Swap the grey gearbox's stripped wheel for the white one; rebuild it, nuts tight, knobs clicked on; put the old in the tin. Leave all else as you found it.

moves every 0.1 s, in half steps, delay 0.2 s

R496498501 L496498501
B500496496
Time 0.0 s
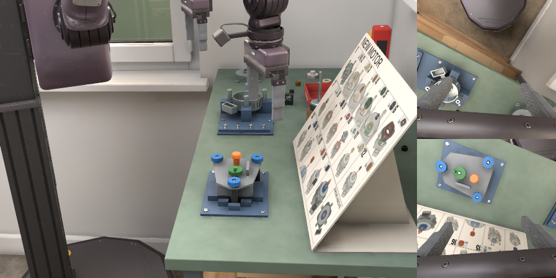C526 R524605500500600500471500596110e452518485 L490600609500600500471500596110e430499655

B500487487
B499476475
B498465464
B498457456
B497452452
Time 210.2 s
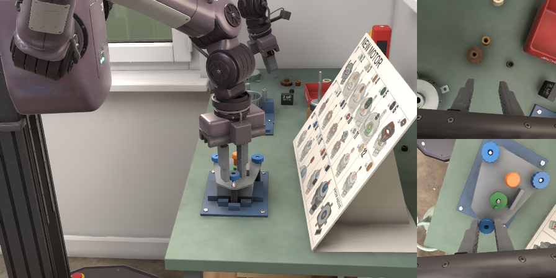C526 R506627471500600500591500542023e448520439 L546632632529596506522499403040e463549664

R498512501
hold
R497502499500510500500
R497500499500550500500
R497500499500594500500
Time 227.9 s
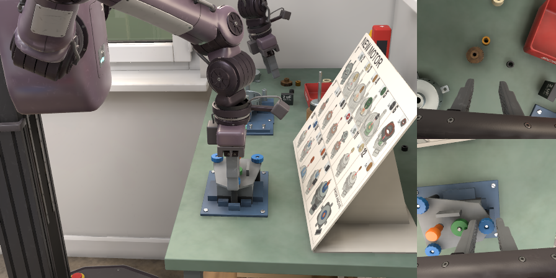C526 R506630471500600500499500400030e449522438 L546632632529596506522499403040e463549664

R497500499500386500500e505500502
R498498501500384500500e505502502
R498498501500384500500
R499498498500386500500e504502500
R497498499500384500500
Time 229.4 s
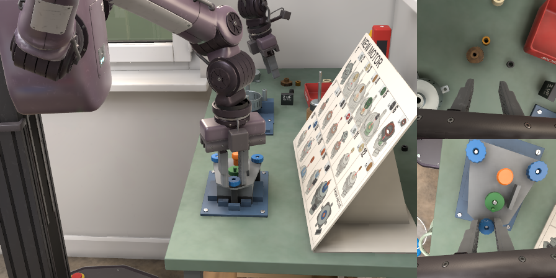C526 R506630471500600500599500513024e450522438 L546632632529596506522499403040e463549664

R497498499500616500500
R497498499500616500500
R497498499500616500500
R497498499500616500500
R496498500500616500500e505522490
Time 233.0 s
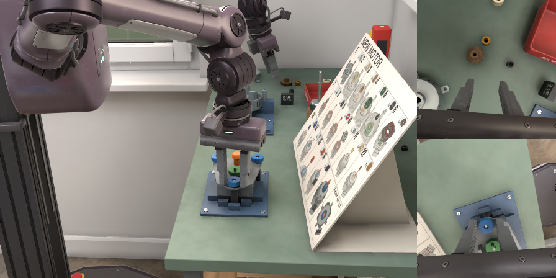C526 R506630471499600500403499524030e450532431 L546632632529596506522499403040e463549664

R497498499500386500500
R497498499500386500500
R497500499500388500500
R498500501500388500500
R496498501500386500500
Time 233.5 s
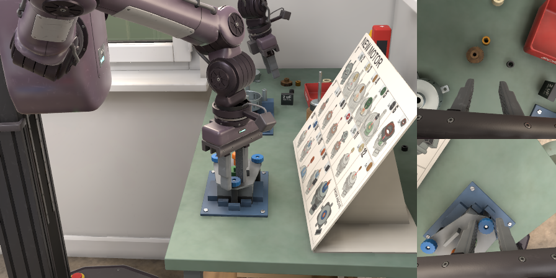C526 R506630471500600500434500425030e450526435 L546632632529596506522500403040e463549664

R498498501500386500500
R497498499500386500500e504498505
R497498499500386500500e503506497
R499500498502386499500e504502500
R499498498500386500500e505500502
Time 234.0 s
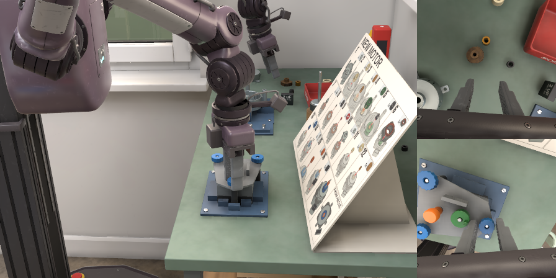C526 R506630471500600499537499407030e450521439 L546632632529596506522499403040e463549664

R498498501500386500500
R496500501500386500500e507504502
R498498501500388500500
R497498499500396500470
R497498499500434500500
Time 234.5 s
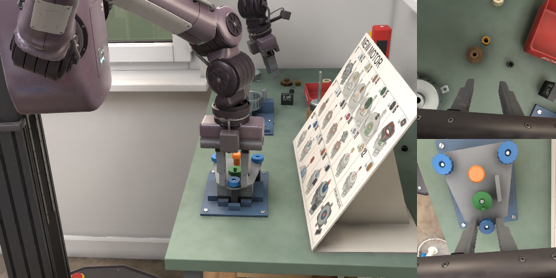C526 R506630471500600500600500491030e450521438 L546632632529596506522499403040e463549664

R498498501500478500500e508502504
hold
hold
hold
R497500499500508500500
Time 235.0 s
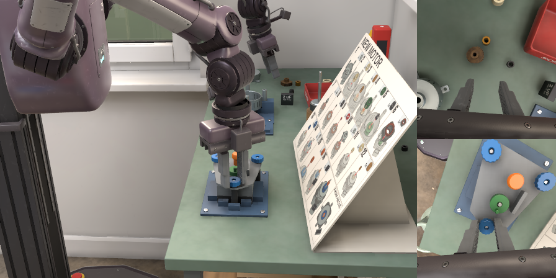C526 R506630471500600500591500541024e450520440 L546632632529596506522499403040e463549664

R497500499500548500500
R497500499500592500500
R497500499500612500500
R497500499500614500500
R497500499500614500500
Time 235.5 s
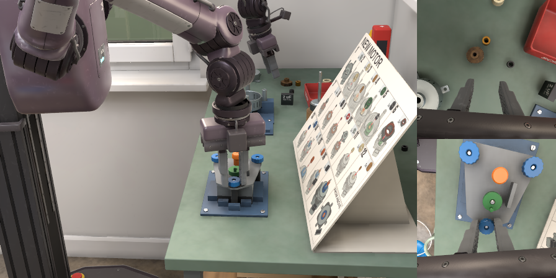C526 R506630471500600500600500505024e450521438 L546632632529596506522499403040e463549664

R497500499500616500500
R496500500500614500500
R496500500500614500500e505526485
R497500499500614500500
R496500500500614500500
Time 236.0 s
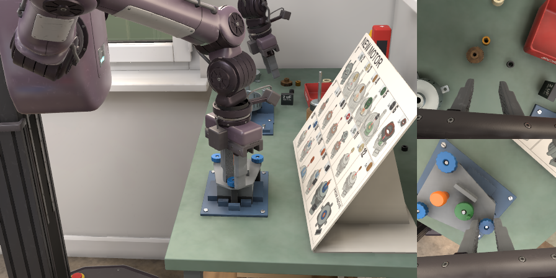C526 R507630471500600500549500413024e450527434 L546632632529596506522499403040e463549664

R496500500500614500500
R496500501500614500500
R496500501500614500500
R496500501500614500500
R496500501500614500500e506518493
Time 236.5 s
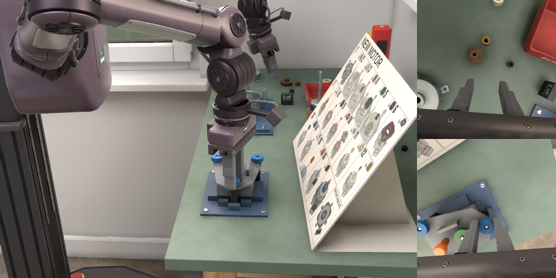C526 R507630470500600500445500417024e450532431 L546632632529596506522499403040e463549664

R498500501500614500500
R498500501500616500500
R498500501500614500500
R498500501500602500500e507494506
R498500501500590500500
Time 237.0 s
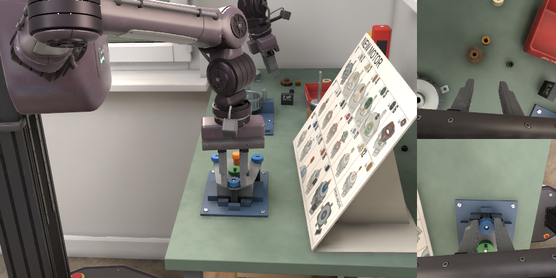C526 R506630470500600500401500512024e450536429 L546632632529595506522499403040e463549664

R498500501500586500500
R498500501500584500500
R498500501500586500500
R498500501500586500500e505490507
R498500501499586498500
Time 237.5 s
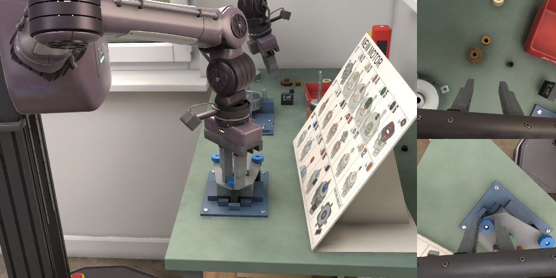C526 R506630471500600500446500584025e450537429 L546632632529596506522499403040e463549664

R497500499500580500510
R497500499500550500505
hold
R498498501500504500500
hold
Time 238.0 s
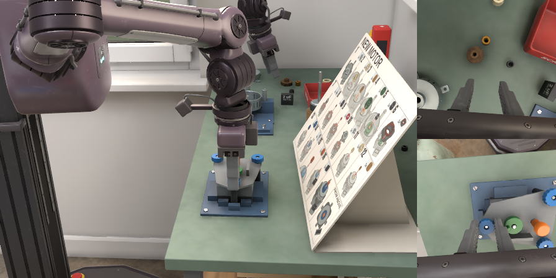C526 R506630471500600500512500599024e450536429 L546632632529596506522499403040e463549664

hold
R497500499
hold
hold
hold
R498472501 L507486508
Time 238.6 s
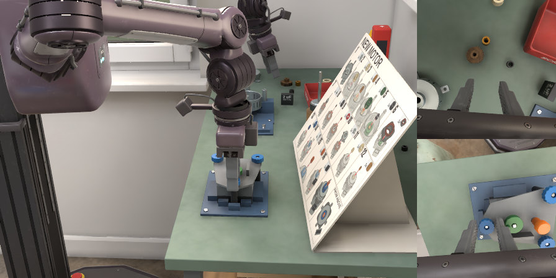C526 R506630470500600500514500599030e450536429 L546632632529596506522499403040e463549664

R498442501e486462514 L521478518500498500500
R498422501e477438525 L540482532500496500500
R494414500500500500515e472436527 L550496543500496500500
R476428492e458448518 L541512536500496500500
R454450479e441464507 L524518519
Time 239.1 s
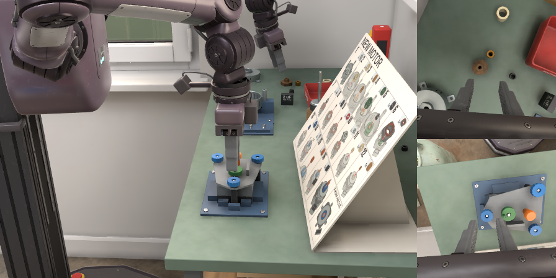C526 R506617470500600500514500599030e446529431 L552629637529596507524499403040e465548662

R428472467e418478498 L509510507
R411488460e405486497 L500500500
R422496467e419490500
R445498478e447498500
R472500489
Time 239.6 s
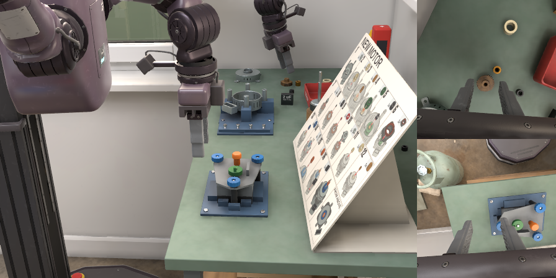C526 R490608463500600500514500599045e425521432 L557632641528596507526500403040e469549659

R492500496
hold
hold
hold
hold
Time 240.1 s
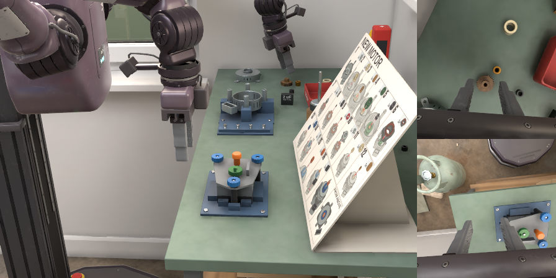C526 R485608461500600500514500599045e417521432 L558633641528596507526500403040e469549659

hold
L496498501
hold
hold
hold
L500518500500500500488
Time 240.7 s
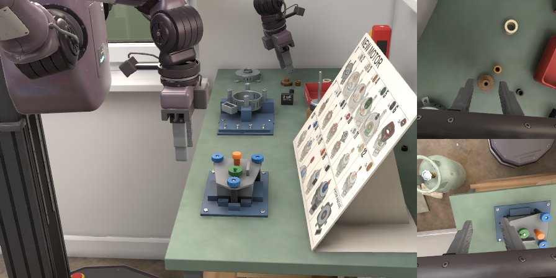C526 R485608461500600500514500599045e417521432 L557632642529596507526500403040e469549660

L500536500
L498536501
L498526501
L497514499
L497502499500500500472
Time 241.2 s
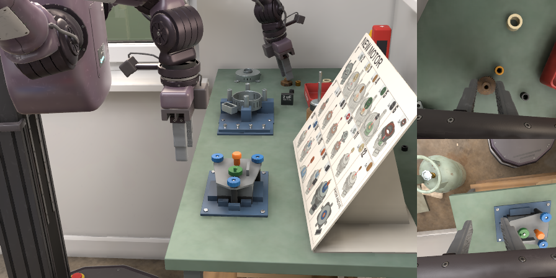C526 R485608461500600500514500599045e417521432 L557639642528596507526500403028e470551659

hold
hold
hold
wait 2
L498474501
L498446501502502499500
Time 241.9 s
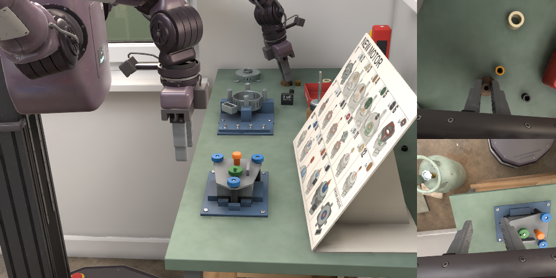C526 R485608461500600500514500599045e417521432 L557640641528596507526500403015e470552659

L499420496502504499500
L502410489502506499500
L514424467501510502500
L525448442501512502500e533470456
L537474416500514500500e545478443
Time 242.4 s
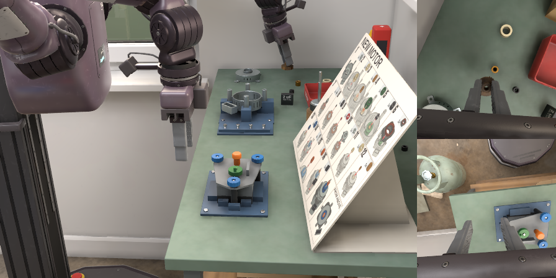C526 R485608461500600500514500599045e417521432 L558624641529595507523501403015e468547659

L544490401500516500500
L547498395497516499500
L546502398497516499500
L537514416499516498500
L525530435499512498500
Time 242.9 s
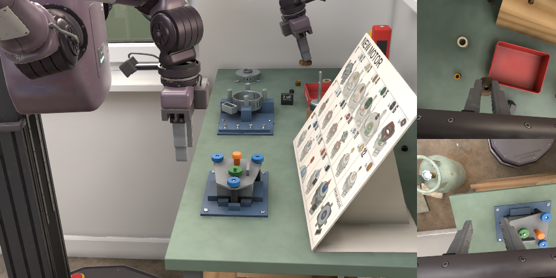C526 R485608461500600500514500599045e417521432 L569618617529596503509500400015e480542643

L513540465499508498500
L505540490
L499524503499502498500
L497508503
hold
